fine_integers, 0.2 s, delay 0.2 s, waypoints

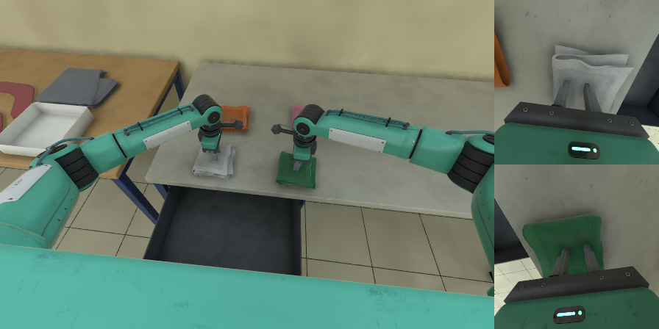R 607 -124 828, 0 -1 -100, 100 -8 1, 29. L 623 172 827, 0 -1 -100, -100 4 0, 29. Base. Head 6 54. Camera 129 7 1471, 58 6 -81, 10 -100 0
60712,-12433,82838,22997,21283,-19,2912,62316,17180,82696,21757,-22535,137,2885,0,0,0,976,9471

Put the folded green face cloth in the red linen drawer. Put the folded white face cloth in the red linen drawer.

58429,-9643,82838,23151,21131,-38,2916,60228,17981,82696,21747,-22528,107,2885,25,-13,1,975,9469
